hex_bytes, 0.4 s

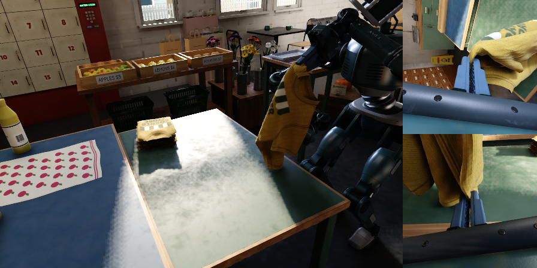R 295 557 930, -89 18 -41, -45 -18 88, 5. L 308 222 859, -77 53 -36, 47 85 24, 5. Base. Camera 618, -3 47 88, 100 7 0

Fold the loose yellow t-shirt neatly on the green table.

8F49FB86680B7DE5A5F846A27778578037F5819FFF800800800
